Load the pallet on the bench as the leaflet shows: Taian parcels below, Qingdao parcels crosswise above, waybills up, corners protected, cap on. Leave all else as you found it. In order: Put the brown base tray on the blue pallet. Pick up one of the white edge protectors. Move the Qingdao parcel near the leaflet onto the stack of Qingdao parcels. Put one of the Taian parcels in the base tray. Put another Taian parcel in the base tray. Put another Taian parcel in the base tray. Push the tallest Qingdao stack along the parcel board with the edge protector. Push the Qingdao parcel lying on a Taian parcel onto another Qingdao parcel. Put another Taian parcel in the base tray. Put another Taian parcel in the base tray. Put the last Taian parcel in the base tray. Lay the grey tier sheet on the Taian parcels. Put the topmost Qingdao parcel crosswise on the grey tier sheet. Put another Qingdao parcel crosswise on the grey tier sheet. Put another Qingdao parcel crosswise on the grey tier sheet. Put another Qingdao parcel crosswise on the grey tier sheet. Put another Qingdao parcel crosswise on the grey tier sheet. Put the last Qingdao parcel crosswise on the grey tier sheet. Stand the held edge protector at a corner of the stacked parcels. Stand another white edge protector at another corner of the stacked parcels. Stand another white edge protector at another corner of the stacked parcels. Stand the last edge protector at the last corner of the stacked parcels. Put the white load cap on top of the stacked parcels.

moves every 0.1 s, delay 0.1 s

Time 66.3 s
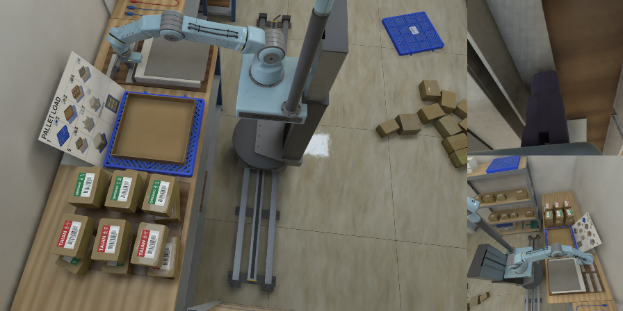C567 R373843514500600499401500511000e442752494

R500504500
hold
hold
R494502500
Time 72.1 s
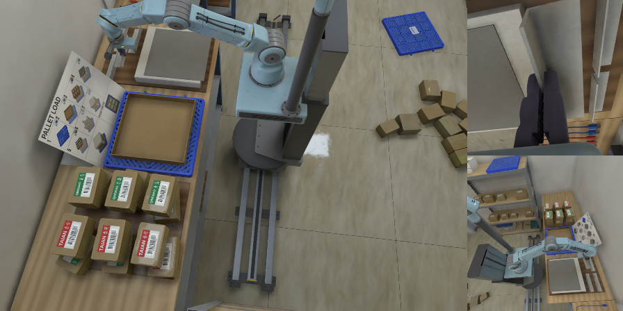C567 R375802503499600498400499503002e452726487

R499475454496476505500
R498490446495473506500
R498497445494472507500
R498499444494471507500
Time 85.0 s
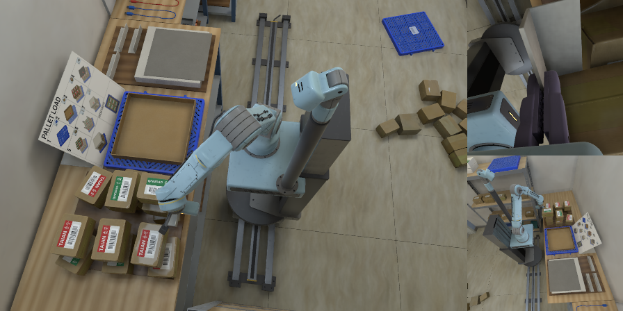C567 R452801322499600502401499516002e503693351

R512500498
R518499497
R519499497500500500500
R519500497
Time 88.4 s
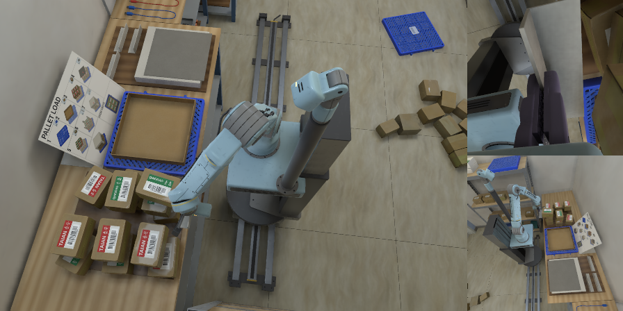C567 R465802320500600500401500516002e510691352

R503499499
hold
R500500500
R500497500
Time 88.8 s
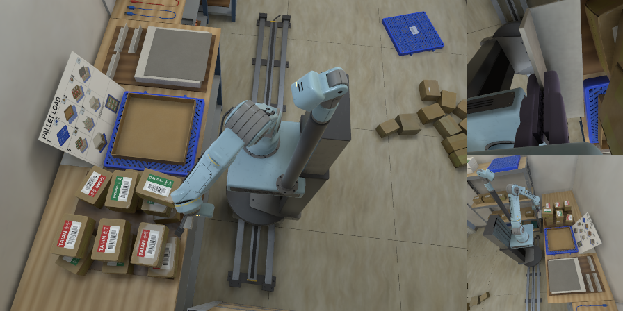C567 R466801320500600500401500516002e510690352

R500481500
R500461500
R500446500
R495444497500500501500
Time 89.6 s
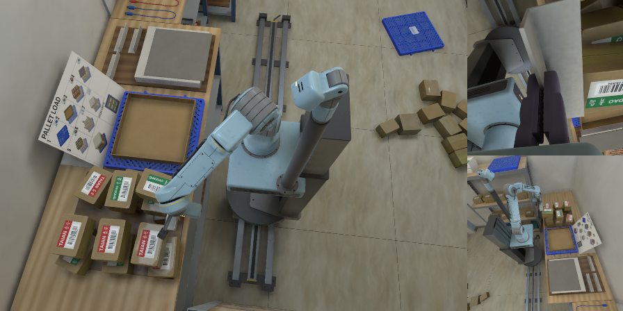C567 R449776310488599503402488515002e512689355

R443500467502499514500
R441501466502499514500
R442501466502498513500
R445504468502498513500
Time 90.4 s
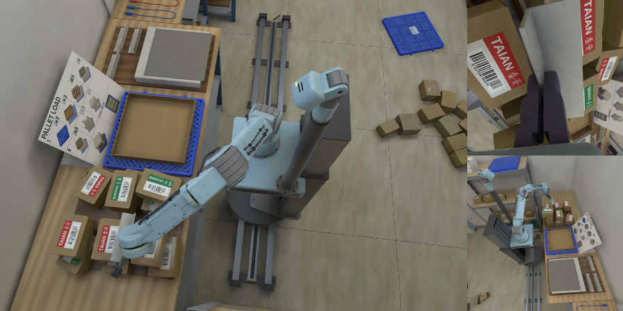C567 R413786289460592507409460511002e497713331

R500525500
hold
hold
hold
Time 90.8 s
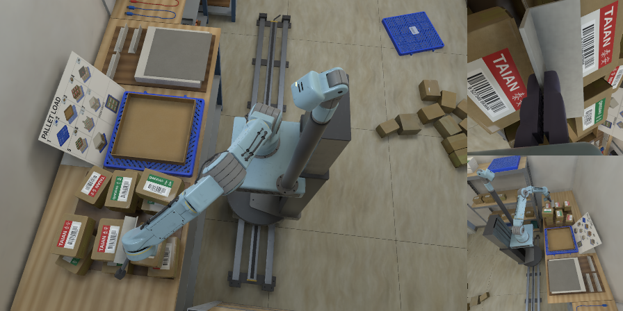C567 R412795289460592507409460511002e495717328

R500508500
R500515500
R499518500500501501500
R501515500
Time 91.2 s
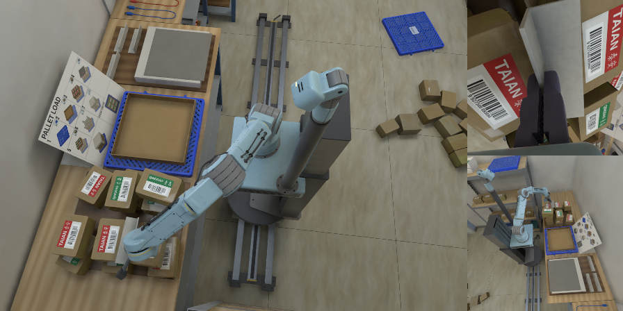C567 R412800289460591507409459512002e495720326

R511509499500499500500
R520503497499497500500
R525500496500497499500
R526501496500497499500
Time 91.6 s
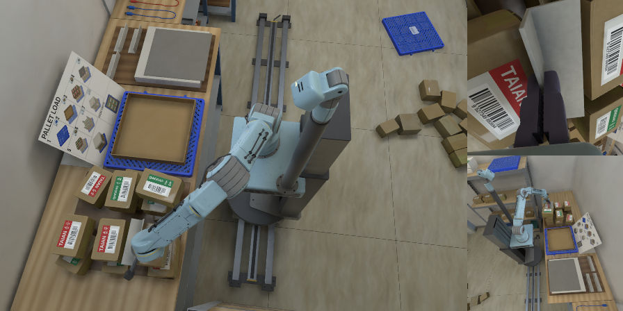C567 R418803288459591505409459510002e498718326

R526500497500497500500
R526500497500497500500
R524500496500497499500
R521500497500497499500
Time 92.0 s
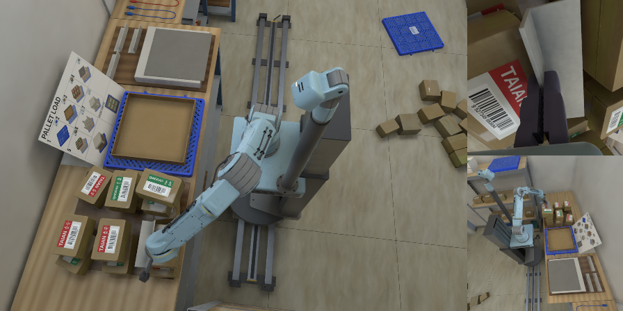C567 R430803286460591503409460505002e507714326

R514500498
R506498499
R504487498500500499500
R510477494500500497500
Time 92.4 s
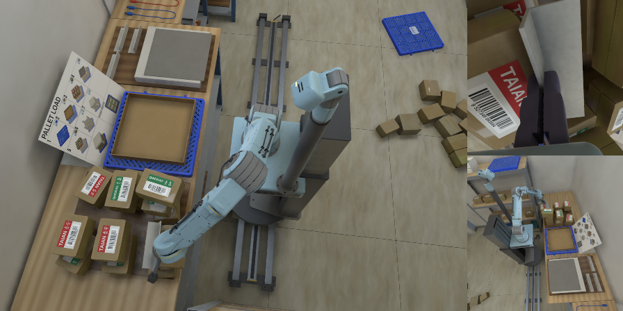C567 R434802286460592503408460504002e509712327

R529483486500500492500e505490508
R547497478500500488500e507494504
R556503474500500486500
R557503474499500485500
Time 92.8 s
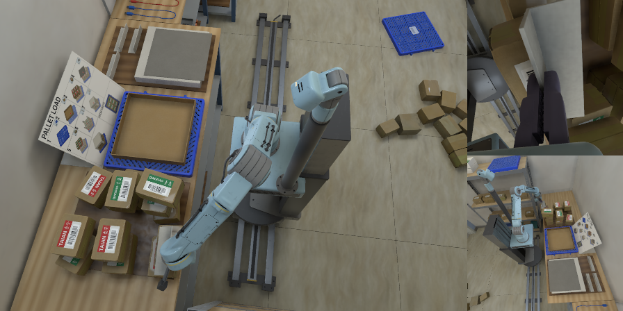C567 R449797279473596502404472504002e512708329

R549502478499500487500
R541502482500500489500
R523502489500500494500
R507501496
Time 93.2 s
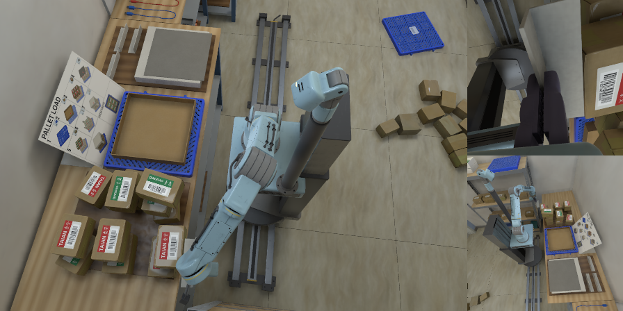C567 R469798270490599502401490504002e516709328

hold
hold
R497517500500500495500
R495534500499500490500
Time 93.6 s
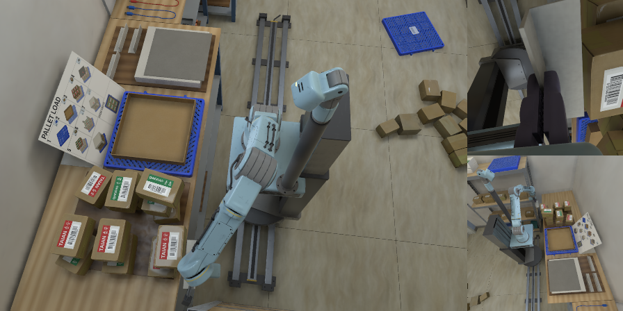C567 R470800269493600502400493504002e514710327

R494544500499500492500
R498544500
R501536500
R500525500
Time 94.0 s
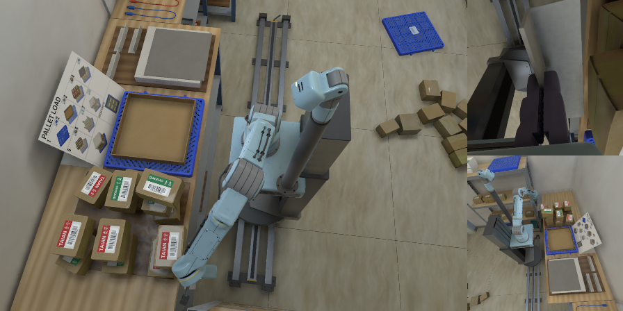C567 R468817269500600501400500504002e508717323

R500512501
R498505501
R489501501
R479500501
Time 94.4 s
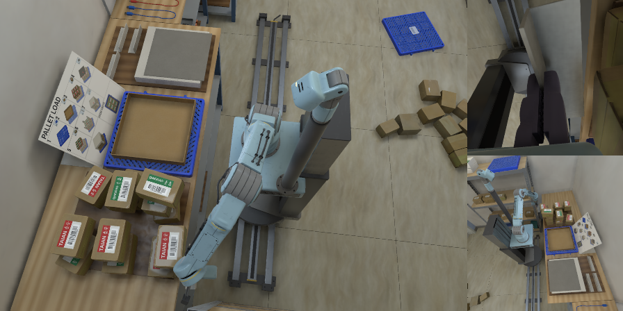C567 R467822269500600501400500504002e507721321

R475500501
R477500500
R486500500
R495499501
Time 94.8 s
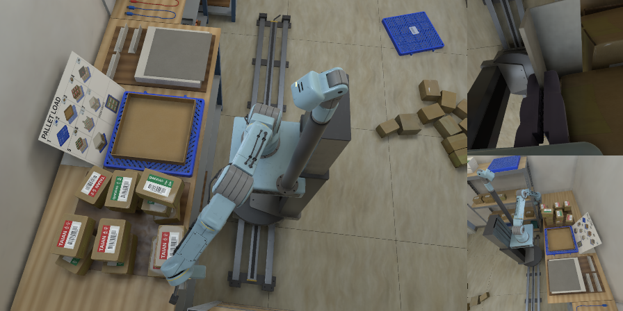C567 R458822270500600501400500504002e501724321

R500494500500500504500
R501490500501500508500
R502487499501500507500
R501487500500500504500
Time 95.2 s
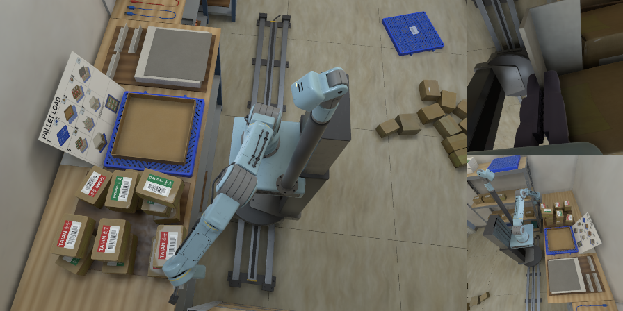C567 R457819270493600501400493504002e504722321

R499491501500500502500
R500496500501500501500
hold
R500500500
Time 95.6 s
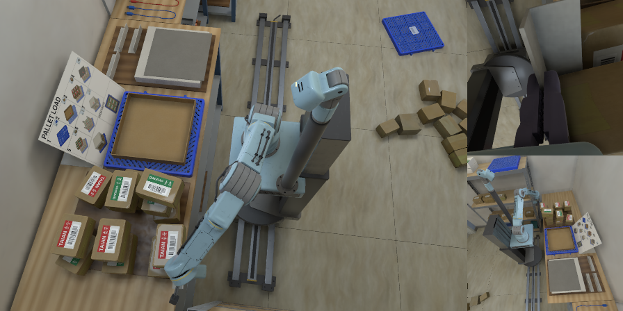C567 R457816270491600501400491504002e506720321

hold
hold
hold
R500490500
R500480500
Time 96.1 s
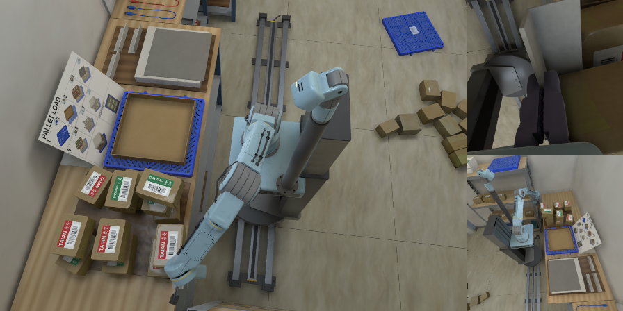C567 R457815270491600501400491504002e506720322

R500468500
R500460501
R500450502501499500500
R498444506501498501500
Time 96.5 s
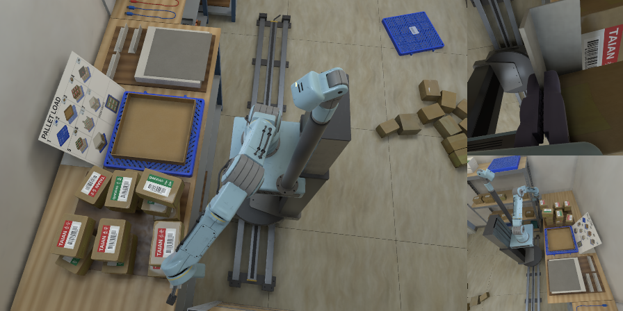C567 R457801270491600501400491504002e508715325

R494445519501494501500
R490454534500490500500
R485469548500487500500
R483485557501484500500
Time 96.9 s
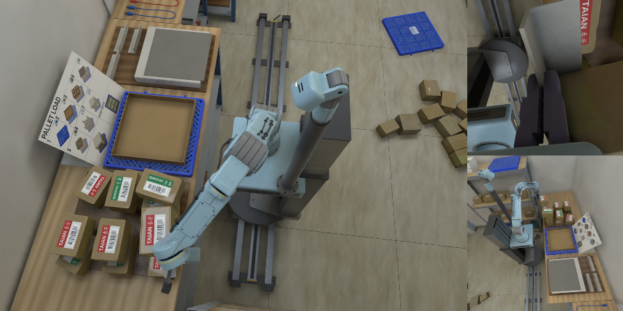C567 R454779280491600500401491493002e509702336

R483495561501482500500
R482498562501482500500
R482499560501483500500
R482500561501483500500
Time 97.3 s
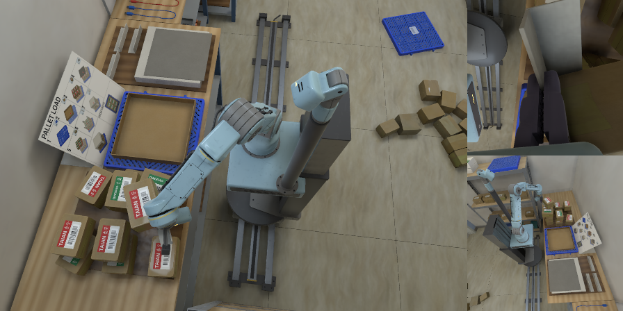C567 R445777310491600497408491463002e505689358

R483500561501483500500
R482499561501482501500
R482499561501482501500
R482499561501483500500
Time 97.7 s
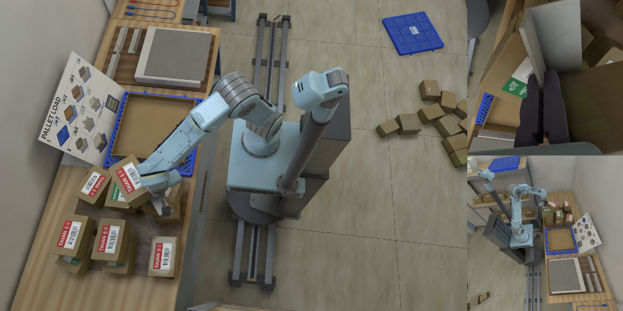C567 R439777333492600495419491442002e503684370

R482499560500483500500
R482499561500482501500
R483500562501482501500
R483500561501482500500
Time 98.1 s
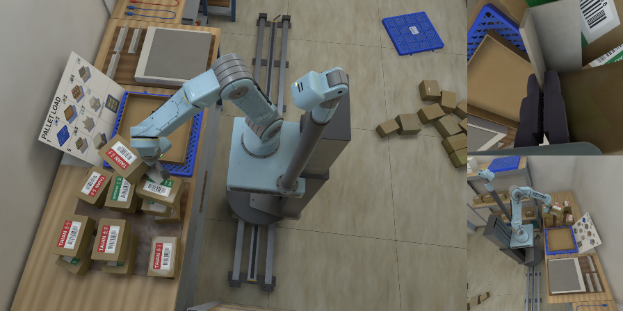C567 R431777360494600493437491423002e500682382

R482499561500482500500
R481499562500482501500
R482499561501482501500
R482502561501482501500
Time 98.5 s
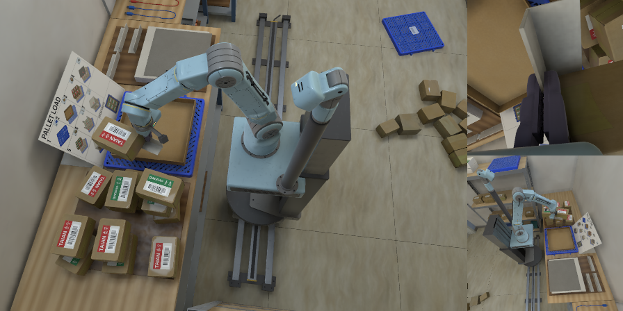C567 R422777390497600492464491407002e493683394

R483510559500483501500
R485521554500485501500
R489538539500489501500
R492552524500493501500
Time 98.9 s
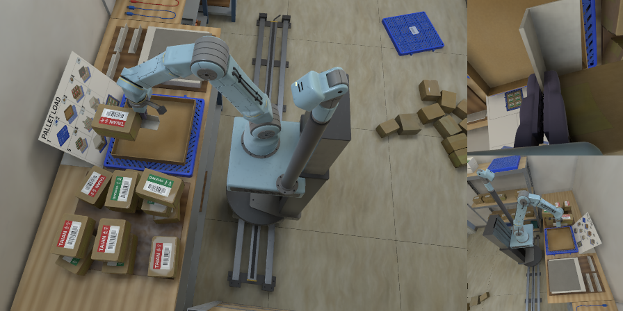C567 R416784411498600491483491402002e485686401

R496560512500496500500
R499559503
R501554499
R501545498
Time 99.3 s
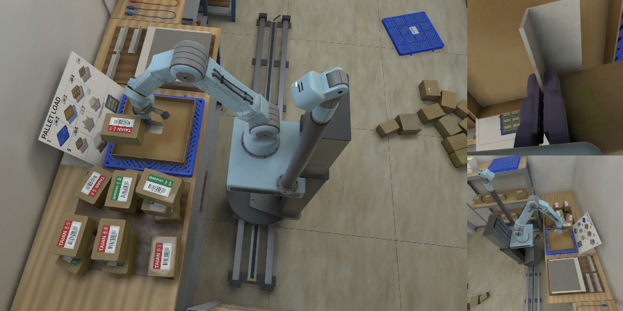C567 R415812415500600490488490401002e466698406

R501534499
R500524499
R500512499500500501500
hold
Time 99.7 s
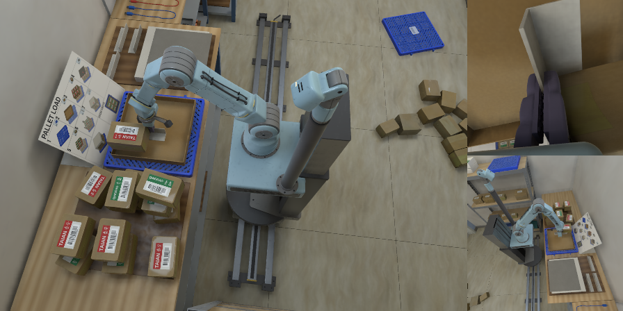C567 R415823415499600491488491401002e459704408

R500499500
hold
hold
hold
R500507500502500501500
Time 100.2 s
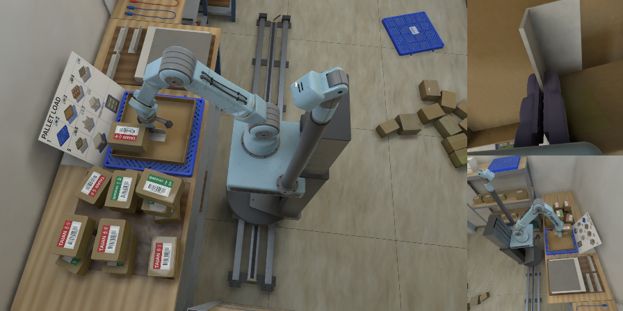C567 R415823415499600491488491401002e459704408

R501515499505501500500
R501515497510501499500
R500510497514500499500
R499504496516500499500
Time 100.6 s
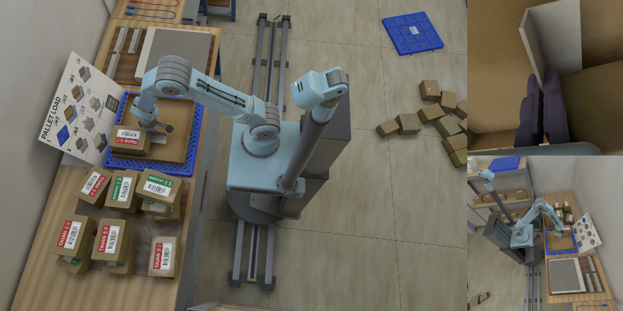C567 R415829415500600505487505401002e455708397

R499499496517500498500
R499496496516500498500
R500496498515500499500
R500497506510500499500
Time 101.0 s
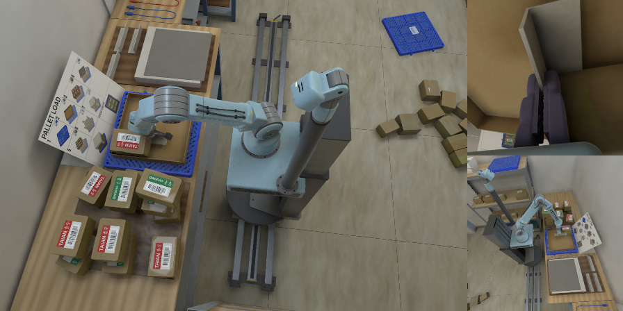C567 R415828413503597525488526404002e455712380

R502498513505500499500e498506490
R503500521502500500500
R503502523502500500500
R503502521
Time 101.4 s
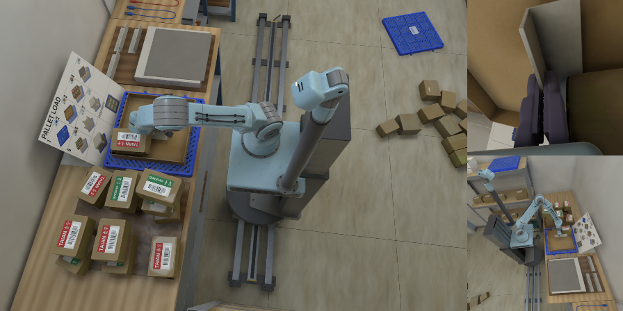C567 R416828421504594533488533407002e454715375

R502502516
R501501509
R500500504499500500500
R499500501494500500500
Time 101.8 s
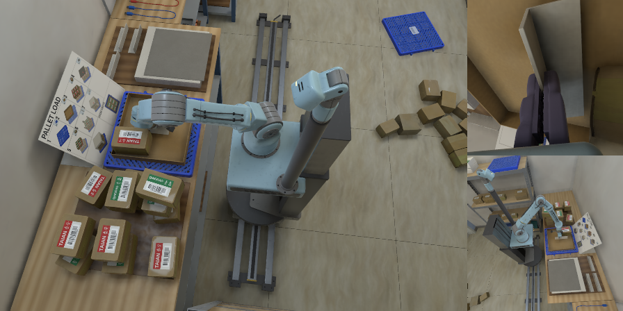C567 R417829426504594533488533406002e453715379

R499500500488500501500
R498500499482500502500e504485550
R497499497479500503500e505487552
R497498492485500503500
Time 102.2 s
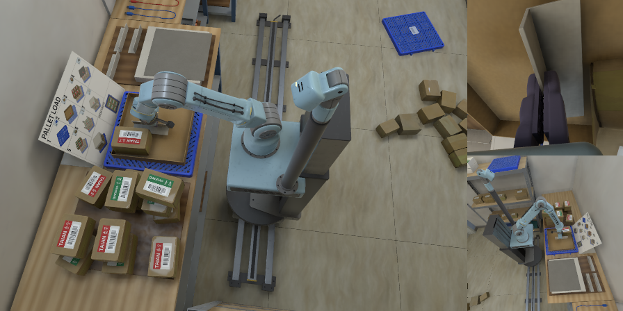C567 R416829426502599514487514402002e453711392

R497499488
R498500489
R499500495
hold
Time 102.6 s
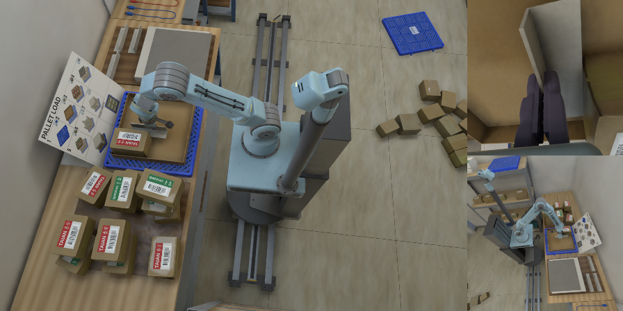C567 R415829422500600505487505401002e454709399

hold
R501486504
R501470507
R501452506
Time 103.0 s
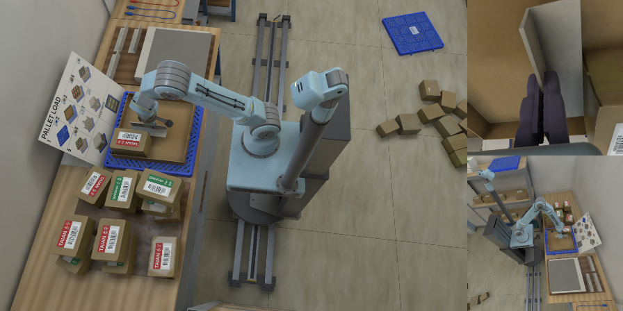C567 R415825423500600505487505401002e456708399

R500441502
R500436500
R500436498
R500436492499502500500
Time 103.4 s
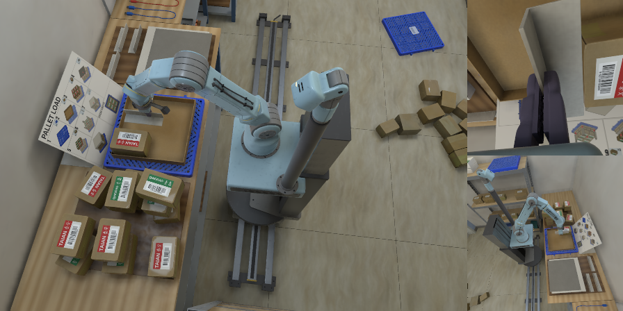C567 R415799424500600505487505401002e469695397

R501440483498505501500
R501453466497510502500
R502468449497514503500
R503483438496517504500e522492478
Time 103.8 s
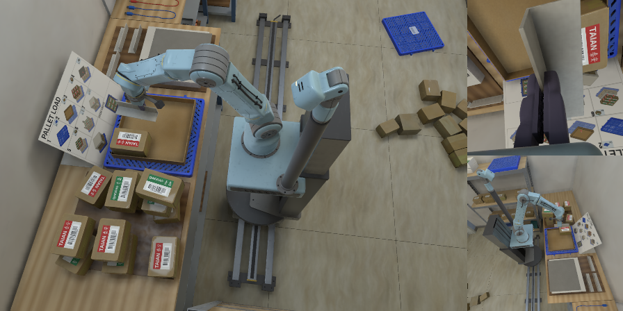C567 R416775409497600502473501404002e488685393

R503495436496518505500
R503500434495518505500
R503500435495518505500
R503500435495519505500
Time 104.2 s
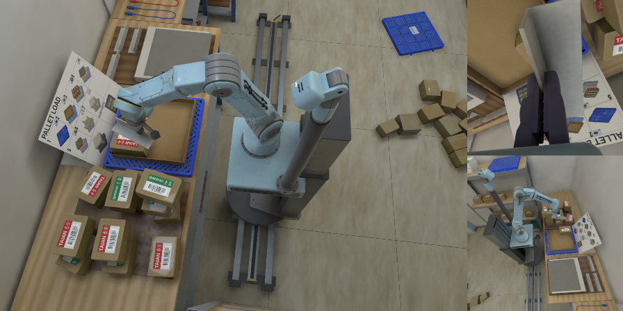C567 R417773385490600498451493413002e493684385

R503500435496519505500
R503500435496519505500
R504500435495518505500
R503500435495519505500e510509466
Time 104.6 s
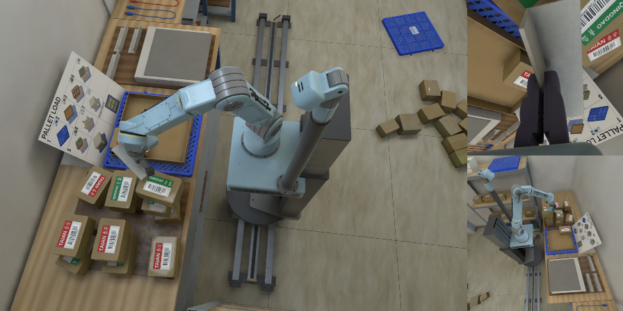C567 R419773356482598496430484431002e498684375

R503500435495519505500e511512462
R503499436496518505500
R503499436496518506500
R503500436495519506500
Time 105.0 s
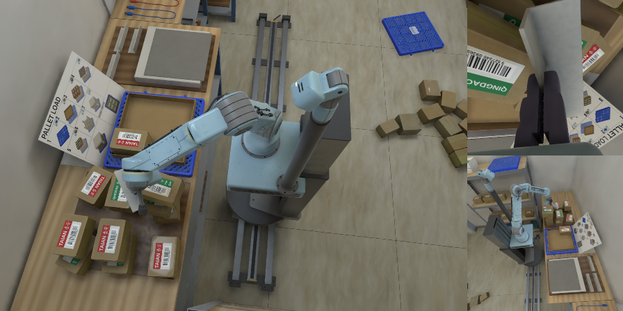C567 R420773328473596496415475454002e502689359

R504500435495519505500
R503500436495519505500
R503503437496518505500
R504514440496517505500
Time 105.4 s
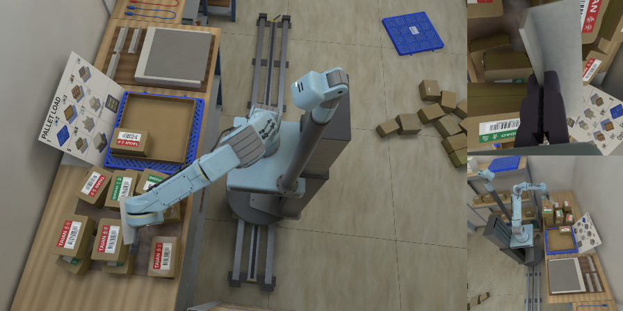C567 R421773297464593500408465485002e508703336

R503527447496515505500
R501541463497511504500
R500553479498506502500
R499560492
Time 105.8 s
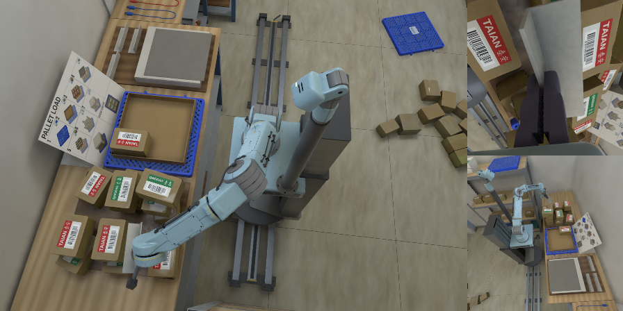C567 R423787280460591503409459502002e509717323

R500559500
R500553502500500500500
R500542502
R500524501
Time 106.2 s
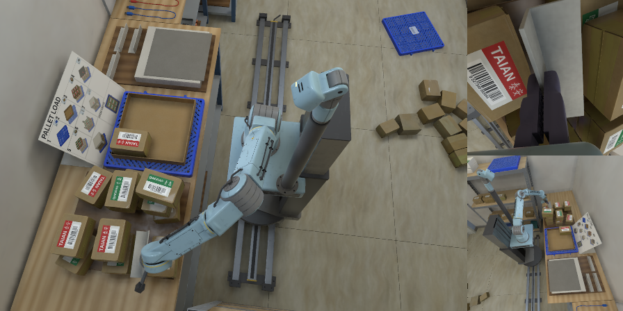C567 R423811279459591503409459503002e507729316

hold
R500500500
R500500500
R500501500
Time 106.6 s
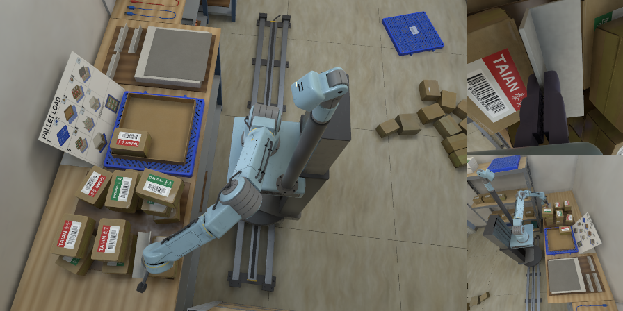C567 R422815279459591502409459503002e507732314

R500507501
R500514500500501500500
R500518500501501500500
R502516500
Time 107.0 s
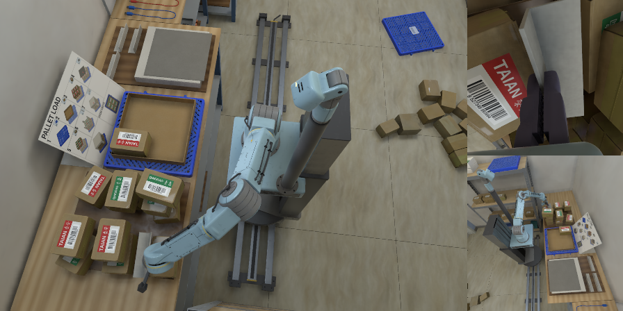C567 R422819279459591503409459504002e506734314

R510509500500498500500
R518503501500497500500
R520499504500503500500
R516500506500509499500
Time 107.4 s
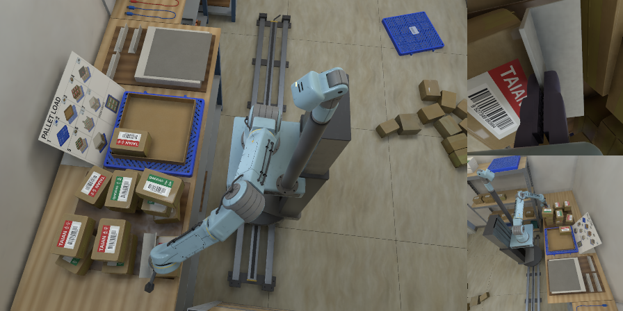C567 R428823280459591503409459502002e509734313

R509500504500508499500
R505498502
R504487498500501499500
R510477493500501498500
